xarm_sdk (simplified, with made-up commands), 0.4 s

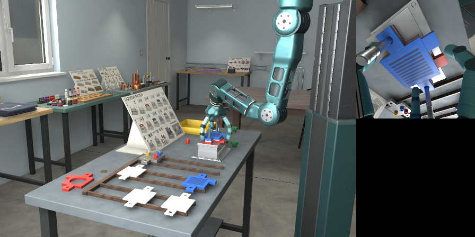R 277 -296 895, 0 0 -100, 1 100 0, 124, tips 0 -76 153, 58 33 153, -60 35 153. Base. Camera 615 1201 1316, -11 -97 -22, -99 11 1
arm.set_servo_cartesian([276.8, -295.5, 894.8, -179.9, 0.1, 179.6])
arm.set_gripper_position(714)
arm.move_thumb(0.0, -75.5, 152.5)
arm.move_index(57.6, 33.2, 153.0)
arm.move_middle(-60.0, 34.6, 152.6)
base.move(0.0, 0.0, 0.0)

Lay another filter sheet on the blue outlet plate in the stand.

arm.set_servo_cartesian([276.8, -295.5, 896.6, -179.9, 0.1, 179.6])
arm.set_gripper_position(731)
arm.move_thumb(0.0, -71.7, 152.6)
arm.move_index(62.1, 36.3, 152.7)
arm.move_middle(-62.3, 35.9, 152.3)
base.move(0.1, 0.0, 0.0)
